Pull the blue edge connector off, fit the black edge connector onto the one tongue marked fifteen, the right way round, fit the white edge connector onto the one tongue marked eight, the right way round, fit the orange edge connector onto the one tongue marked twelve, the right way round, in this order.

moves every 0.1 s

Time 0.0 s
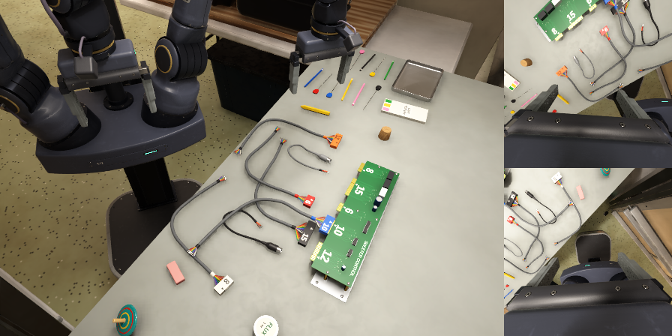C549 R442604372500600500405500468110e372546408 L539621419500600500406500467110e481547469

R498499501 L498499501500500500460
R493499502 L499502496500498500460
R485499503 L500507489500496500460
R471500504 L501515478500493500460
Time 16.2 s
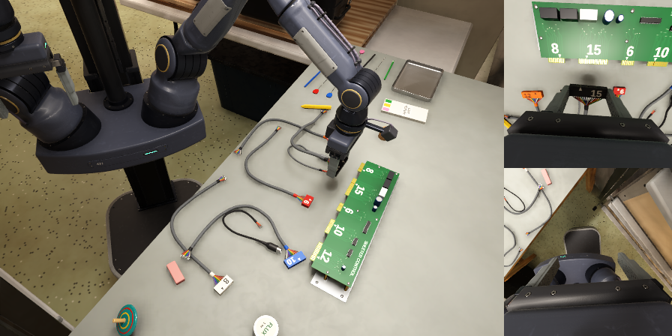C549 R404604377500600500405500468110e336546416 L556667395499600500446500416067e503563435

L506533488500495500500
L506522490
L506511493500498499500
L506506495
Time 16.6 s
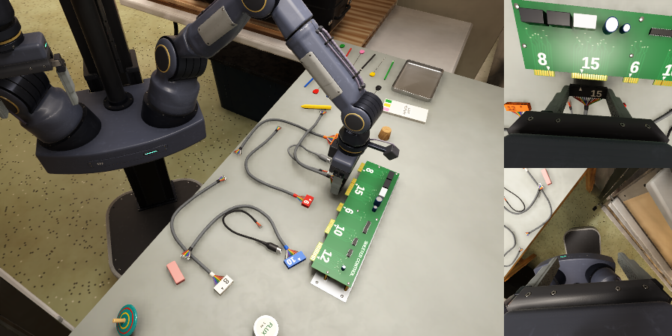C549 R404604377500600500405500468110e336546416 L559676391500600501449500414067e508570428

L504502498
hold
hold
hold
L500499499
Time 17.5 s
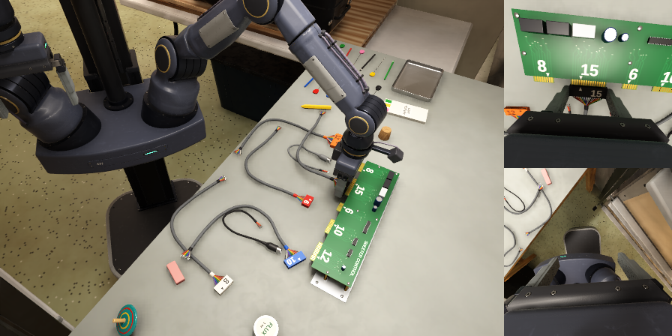C549 R404604377500600500405500468110e336546416 L561677390500600501449500414067e509572426

L503499498
L504499497499500500500
L505499496
hold
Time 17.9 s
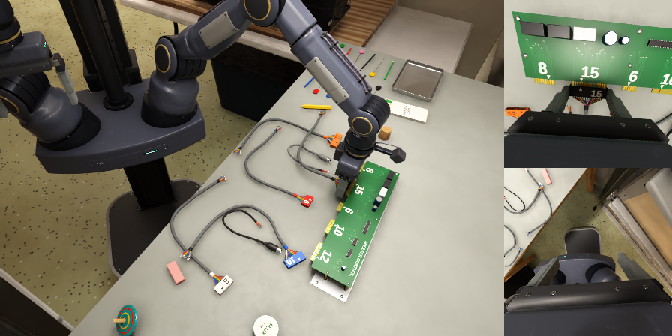C549 R404604377500600500405500468110e336546416 L562677390498600501449500414067e510573426

hold
hold
L502499498
L499499500499500498510
L499499500499500498506
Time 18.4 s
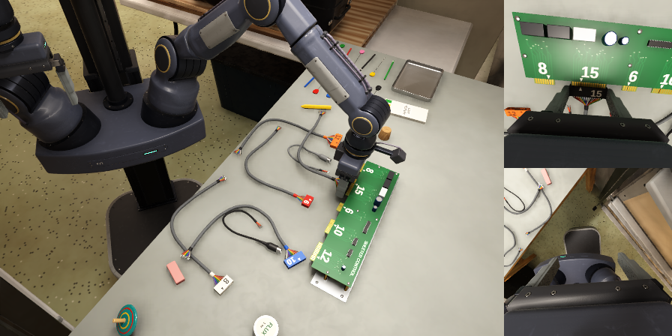C549 R404604377500600500405500468110e336546416 L562677390499600501449500414067e510573426

hold
hold
hold
hold
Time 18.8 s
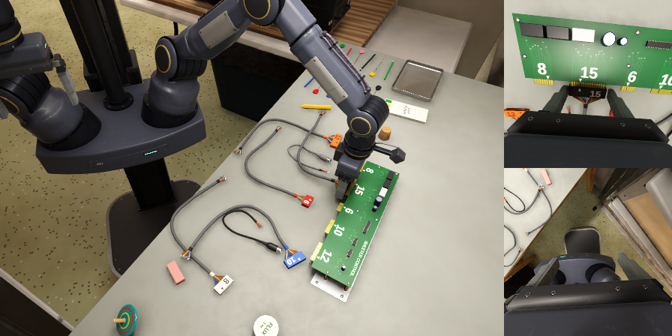C549 R404604377500600500405500468110e336546416 L562677389500600500449500414073e509573426

hold
L495499503
L490500506499500499500
L487500508
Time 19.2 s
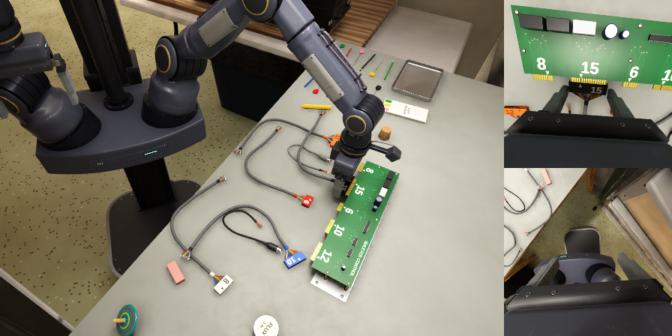C549 R404604377500600500405500468110e336546416 L559677391501600499449500414073e508571427

L489499507499500498500
L493499504
hold
hold
L499499501500500500487
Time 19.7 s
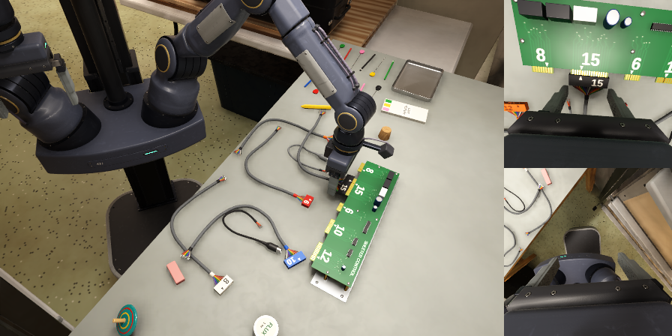C549 R404604377500600500405500468110e336546416 L557677392502600499449500414073e507569429

hold
hold
hold
L500499500
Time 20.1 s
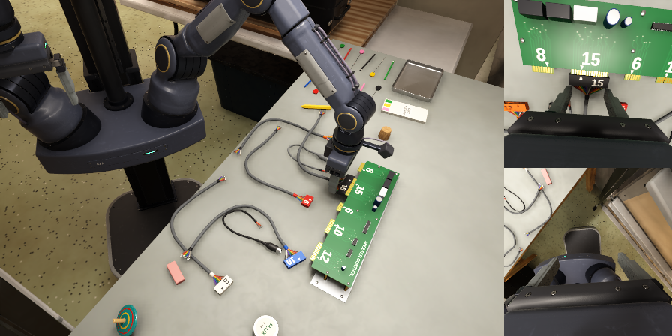C549 R404604377500600500405500468110e336546416 L557677392502600499449500414060e507569429

L502499498
L505499497
L506498497
L508498496
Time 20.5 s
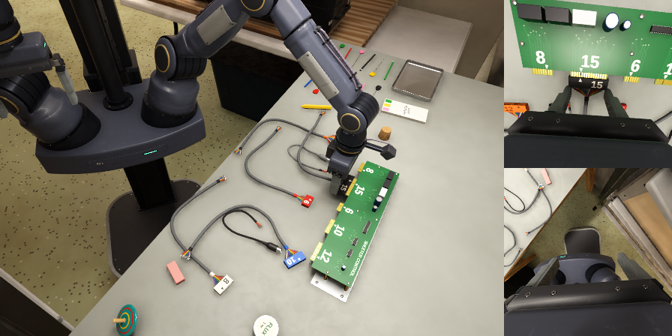C549 R403604377500600500405500468110e336546416 L558677392501600500449500414060e507570428

L510498494499500499500
L511499494
L511499494
R501500500
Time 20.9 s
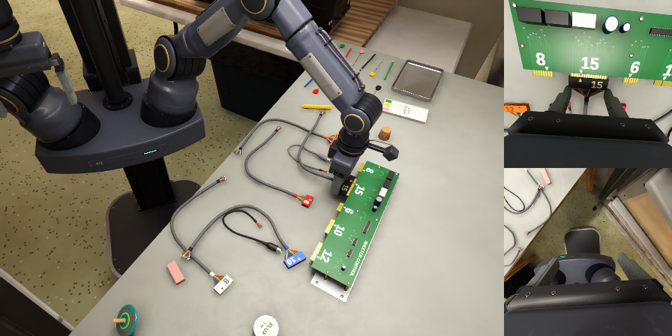C549 R403604377500600500405500468110e336546416 L559677391500600500449500414060e508571427

hold
hold
L502500500
L496498502
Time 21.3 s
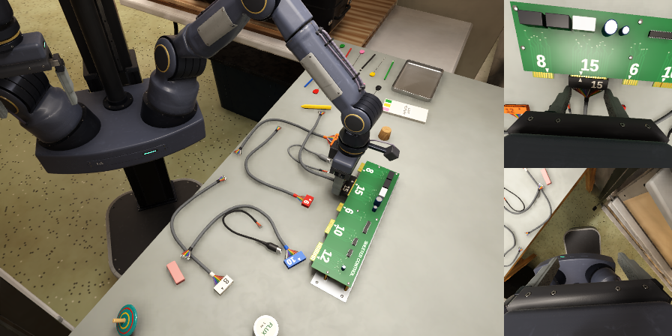C549 R404604377500600500405500468110e336546416 L559677391501600499449500414060e508571427

L492486501
L488473497500501499490
L479470486500502500500
L471477477500503500500
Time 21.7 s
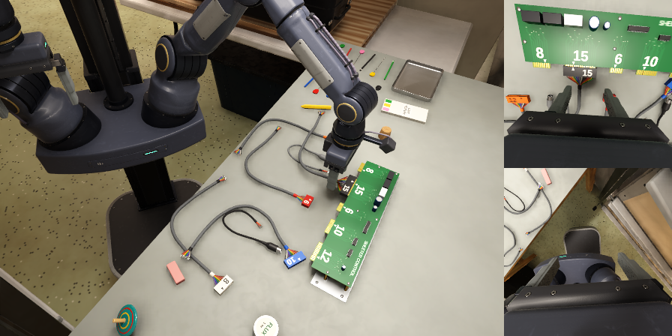C549 R404604377500600500405500468110e336546416 L553668387502600499447500415060e503565430

L466488470500503500500
L464494467500503500500
L462499466500503501500
L461499464500503501500
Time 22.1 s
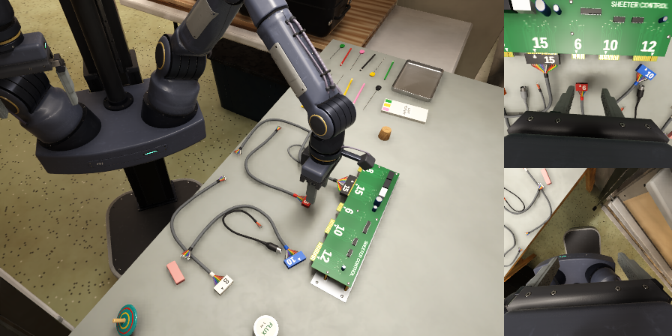C549 R404604377500600500405500468110e336546416 L538666373501600499444500417050e497563426

L461499465500503500500
L462499465500503500500
L461499465500503500500
L462499465500503501500
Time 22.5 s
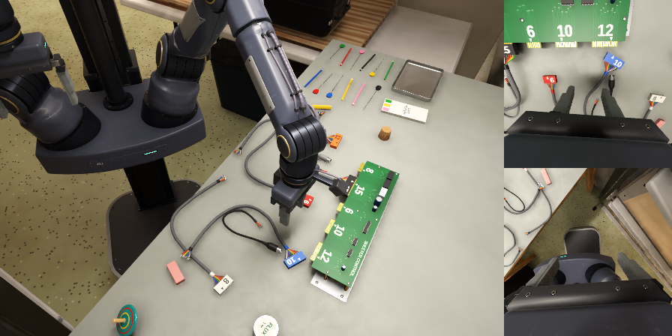C549 R404604377500600500405500468110e336546416 L522666358501600500440500420050e491564418

L462499465500504501500
L463500465500503500500
L462499465500503500500
L462499466500503500500
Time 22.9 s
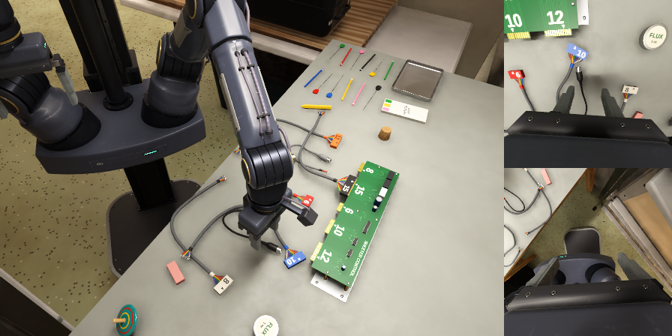C549 R404604377500600500405500468110e336546416 L506665343501600500436500423050e485567409

L461501465500503501500
L464503467499503501500
L467505470499503500500
L472506475500503500500
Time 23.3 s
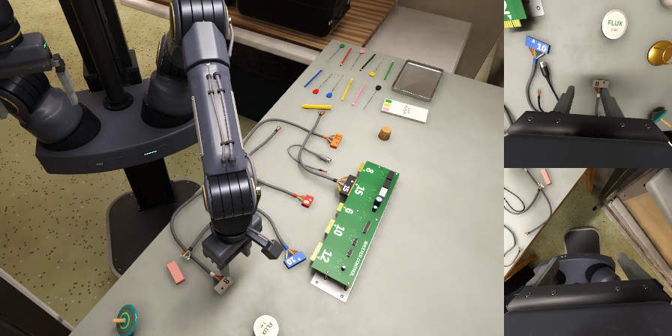C549 R404604377500600500405500468110e336546416 L492667330500600500433500426050e478572399

L480506482
L487505489
L494502496
L498500499
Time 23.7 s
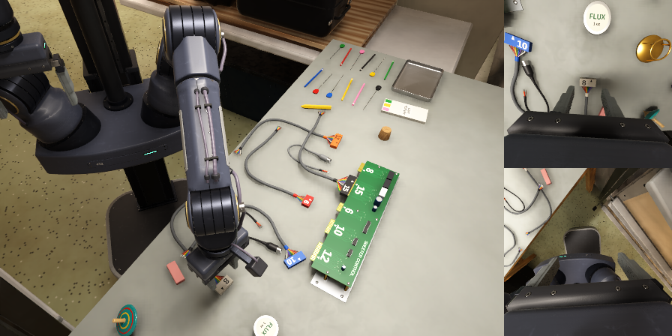C549 R403604377500600500405500468110e336546416 L487669325500600500432500426050e475577395

hold
hold
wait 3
L501499501
hold
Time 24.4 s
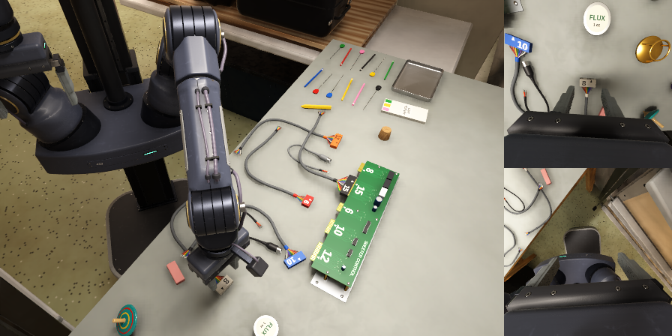C549 R403604377500600500405500468110e336546416 L487669325500600500432500426050e475577395

hold
hold
L499506502
L498513503
L497520503500499500500
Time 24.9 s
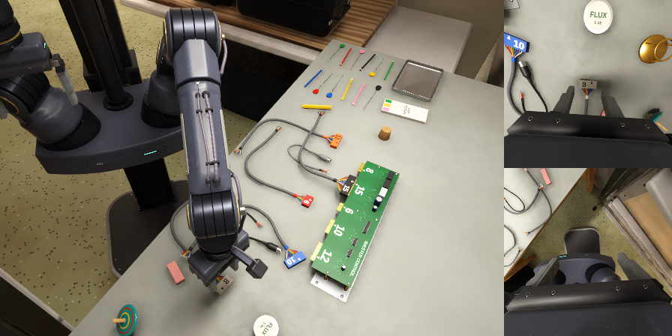C549 R403604377500600500405500468110e336546416 L487673326500600500433500426050e475577394

L496522503500498500500
L497521503
L498518502
L499515502
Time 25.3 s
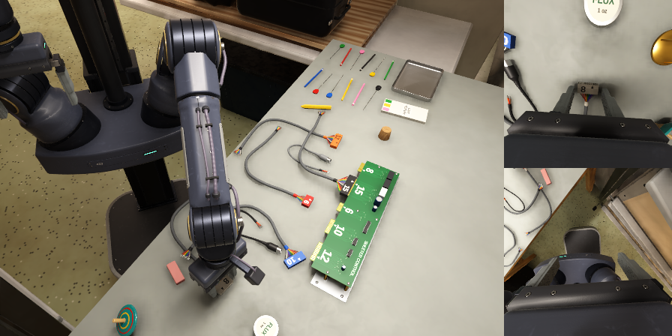C549 R403604377500600500405500468110e336546416 L486682326500600500434500425050e475581392

L500511501
L500505501
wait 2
L500499501500500500460
L500499501500500500460
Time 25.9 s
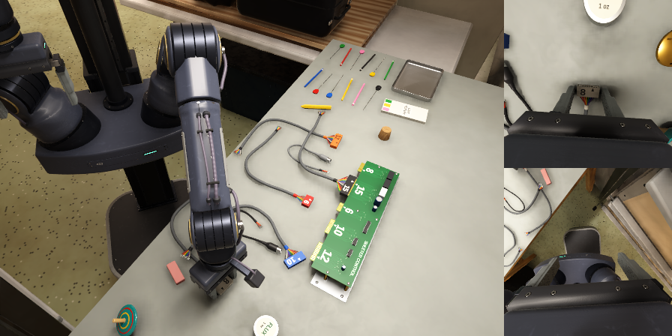C549 R403604377500600500405500468110e336546416 L486684326500600500434500425050e475582391

L500500501500500500460
hold
L499499501499500500460
L500499501499500500490
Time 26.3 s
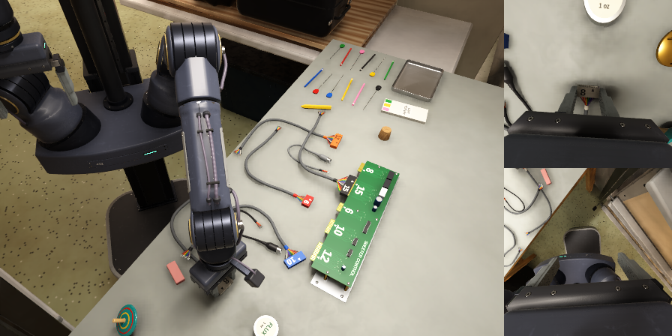C549 R403604377500600500405500468110e336546416 L486684326500600500434500425039e475582391

L500499501500500500490
L500499500500500500490
hold
hold
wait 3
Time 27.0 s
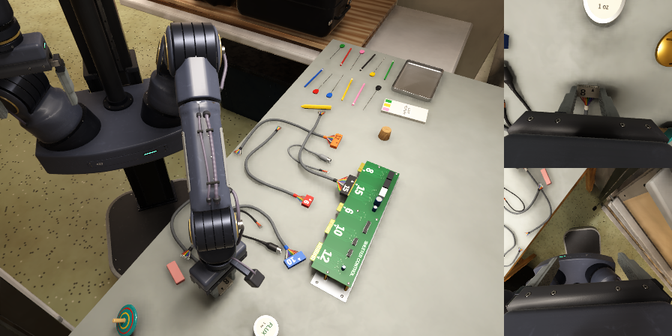C549 R403604377500600500405500468110e336546416 L486684326500600500434500425039e475582391

L501490503500499500500
L503479505
L505463507500499500500
L507452509500498500500
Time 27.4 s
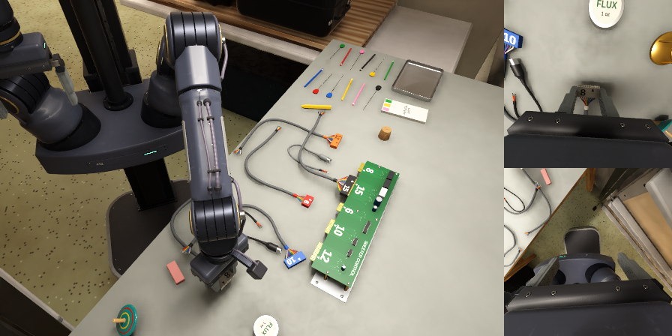C549 R403604377500600500405500468110e336546416 L487676328500600500435500424039e475577394

L508445510
L508445510501498500500
L508445510501498500500
L508446510
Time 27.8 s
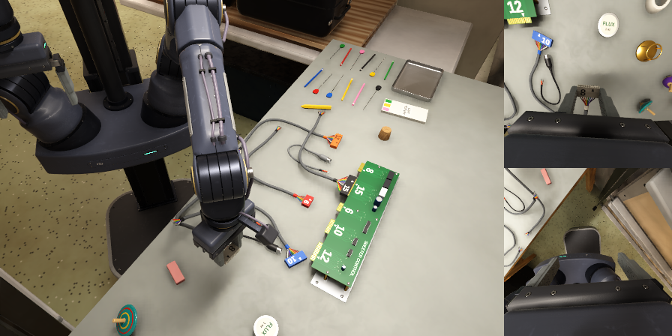C549 R403604377500600500405500468110e336546416 L491653331500600500437500422039e476567404

L509446511500498500500
L510451513
L513456516501498500500
L516460519501498500500
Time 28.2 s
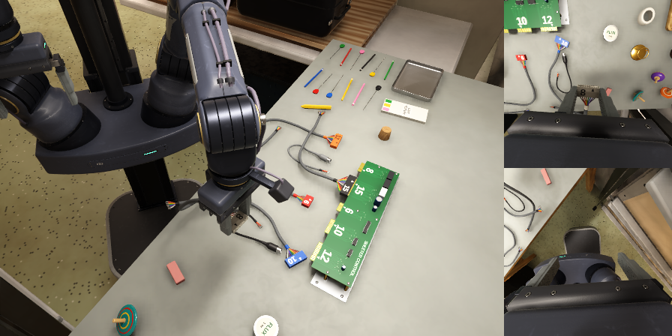C549 R403604377500600500405500468110e336546416 L495633336500600500439500421039e477561412

L519465522500498500500
L522471525500498500500
L525476529500498500500
L527482532501498500500
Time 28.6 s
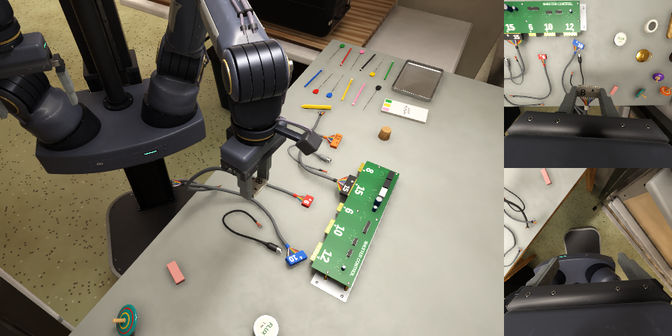C549 R404604377500600500405500468110e336546416 L504620346500600499441500419039e479556421

L530487535501498500500
L533491538500498500500
L535496541500498500500
L536498542
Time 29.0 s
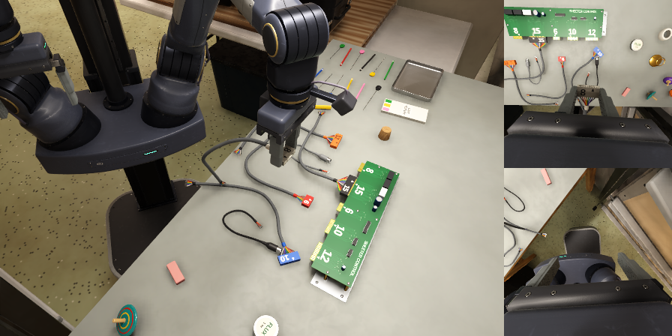C549 R404604377500600500405500468110e336546416 L518616362500600499443500418039e483553432

L537499542501498500500
L538499542
L536500542500498500500
L536501542500498500500
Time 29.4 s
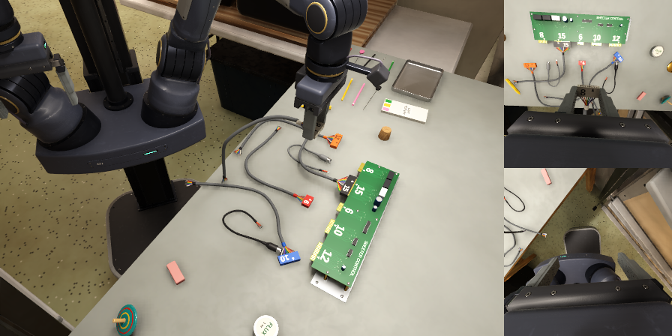C549 R404604377500600500405500468110e336546416 L534616379500600500446500416039e487551441

L533504539500498500500
L532508536
L529514532501498500500
L527519529
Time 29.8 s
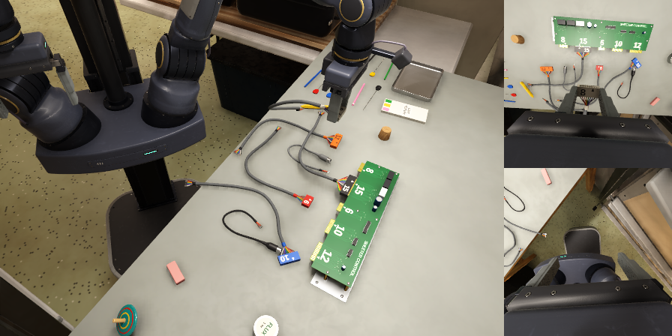C549 R404604377500600500405500468110e336546416 L548620394499600500448500415039e490552446

L524525525
L522529522500499499500
L518535518
L516539515
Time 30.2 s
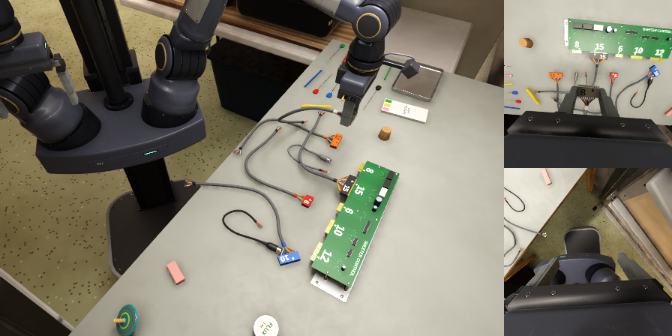C549 R404604377500600500405500468110e336546416 L557633403500600500449500414039e494554444

L513545511
L512549509
L511552507
L510552507
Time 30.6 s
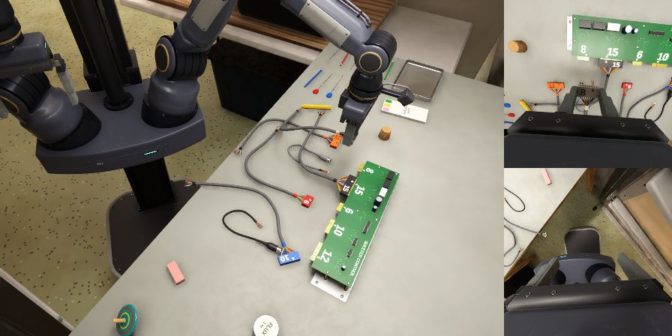C549 R404604377500600500405500468110e336546416 L563653407500600500449500414039e501560439

L509550506
L508545505
L508535503
L507522501
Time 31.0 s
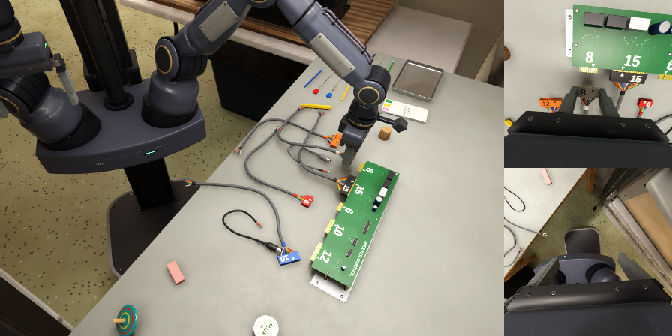C549 R404604377500600500405500468110e336546416 L567673409500600500449500414039e509568434

L507511498
L506506497
L504502498
hold
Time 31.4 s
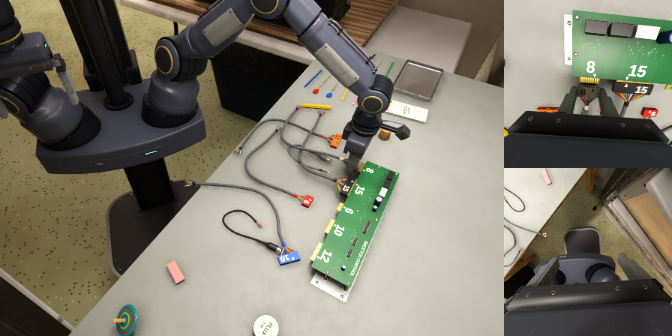C549 R404604377500600500405500468110e336546416 L570677408500600500449500414039e511572432

hold
hold
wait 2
L498498500
hold
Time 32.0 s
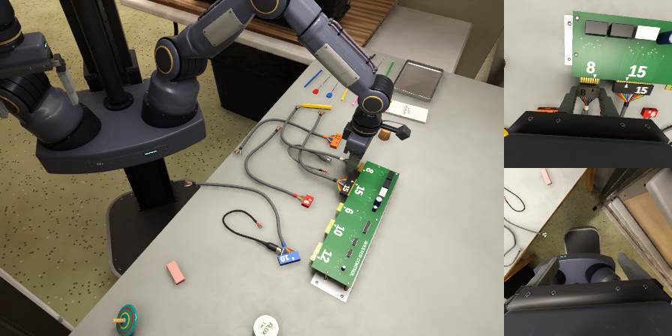C549 R404604377500600500405500468110e336546416 L570677407500600500449500414039e511572432

hold
hold
L500499499
L501499499
L502499498
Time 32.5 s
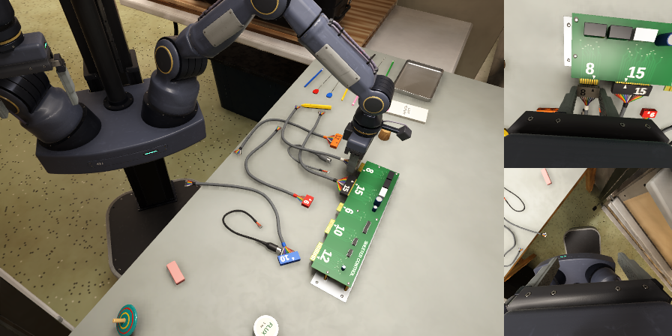C549 R404604377500600500405500468110e336546416 L571677407500600500449500414039e512572432

L502499499
L502499498
L503499498
L504498497499501500500
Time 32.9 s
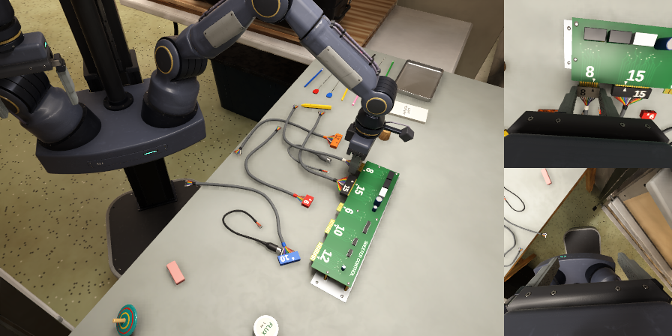C549 R404604377500600500405500468110e336546416 L572677406500600501449500414039e512573431

L505498497
hold
L504499497
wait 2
L505499497
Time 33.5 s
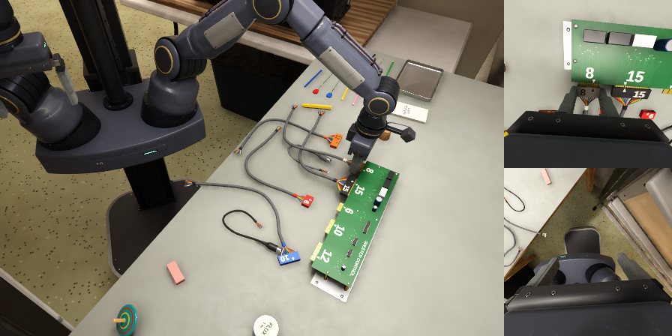C549 R403604377500600500405500468110e336546416 L572677406499600500449500414039e513574431

L506499496
L506499496
L506499496499500498500
L505499496
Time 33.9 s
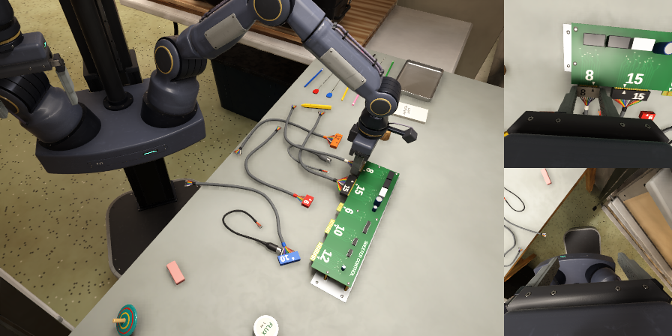C549 R404604377500600500405500468110e336546416 L573677406499600501449500414039e514575430

L503499497
L502499499
L500499500499500498510
L499499500499500499509
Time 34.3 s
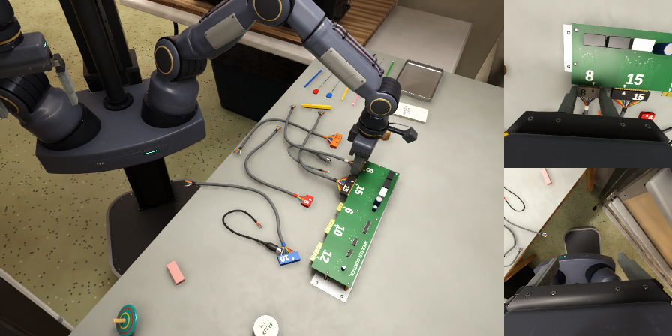C549 R404604377500600500405500468110e336546416 L573677406499600500449500414039e513574430

hold
hold
hold
hold
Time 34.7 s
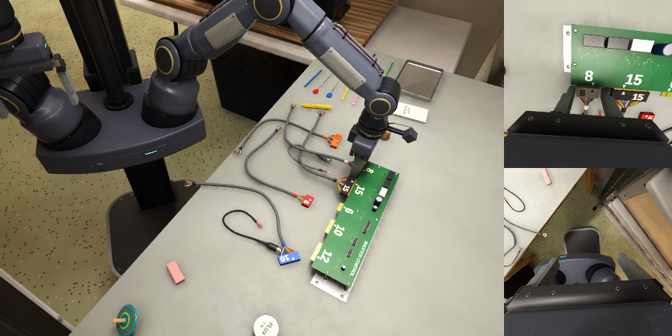C549 R404604377500600500405500468110e336546416 L573677405499600500449500414048e513574431

hold
hold
L499490502
L498480505500500500518
L494473516500499499500
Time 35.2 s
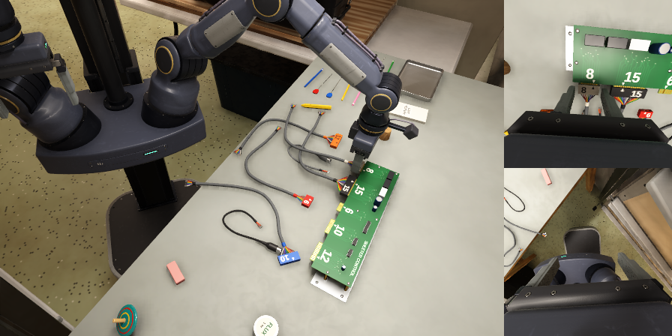C549 R404604377500600500405500468110e336546416 L573673406500600500449500414048e512572432

L490473529500497500500
L487482542500496500500
L485494549500496500500
L485504547500496500500
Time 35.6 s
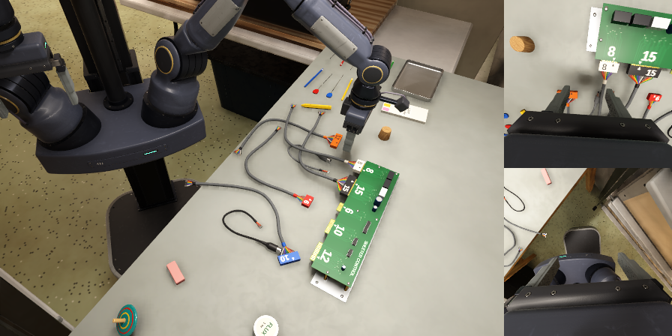C549 R404604377500600500405500468110e336546416 L568666422500600500453500412066e506563442

L487507542500497500500
L490507530500498500500
L494504519
L497502510501499500500
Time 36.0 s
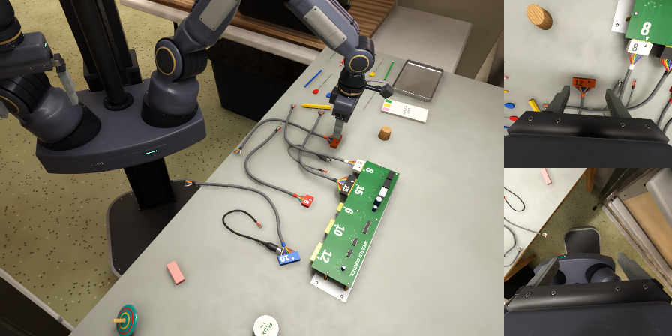C549 R404604377500600500405500468110e336546416 L564669435500600499456500410066e505561447

L498500504
hold
hold
L499505502
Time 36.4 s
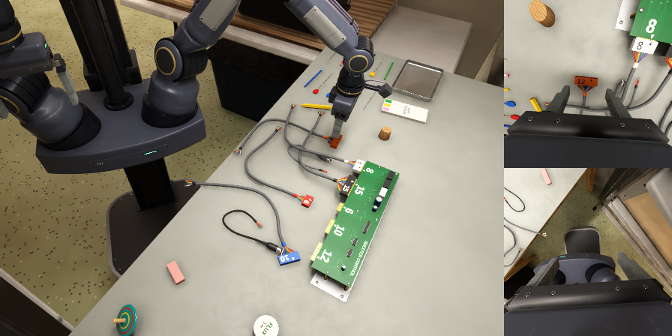C549 R404604377500600500405500468110e336546416 L564669436500600500456500410066e505561447

L499512502500501500500
L498519503
L498523503500501500500
L499521503499501500500
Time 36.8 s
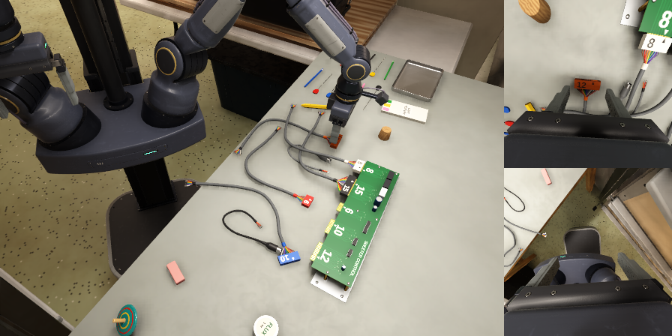C549 R404604377500600500405500468110e336546416 L564677437500600500456500410066e508564446

L499518501
L499513501
L498510500
L499505501
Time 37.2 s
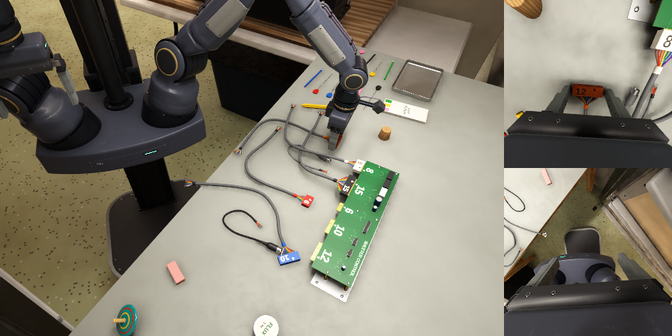C549 R404604377500600500405500468110e336546416 L564683437500600500455500411066e511567445

hold
hold
L499499500500500500460
L499499500500500500460
L498499501500500500460
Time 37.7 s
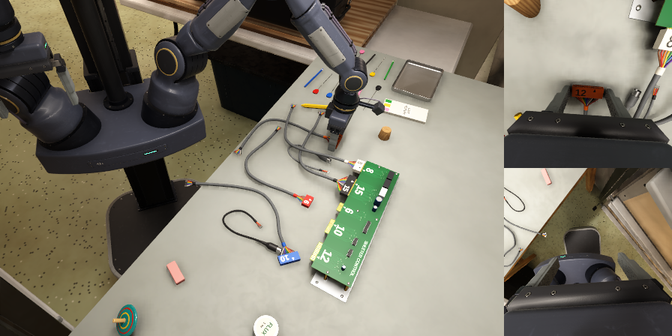C549 R404604377500600500405500468110e336546416 L564684437500600500455499411066e512567444

hold
L499499501500500500460
L499499500500500500490
L499499500500500500490
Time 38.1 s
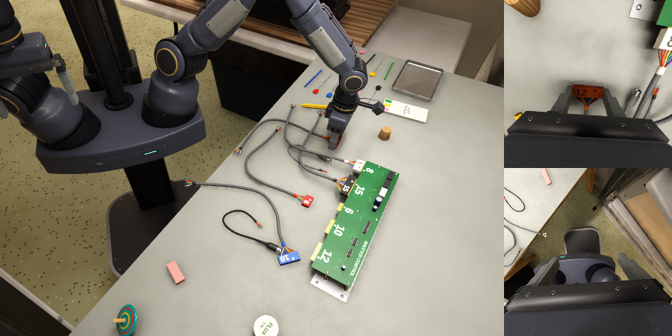C549 R404604377500600500405500468110e336546416 L564684437499600500455500411055e512567444

L499499501500500499490
hold
L499499501500500500500
hold
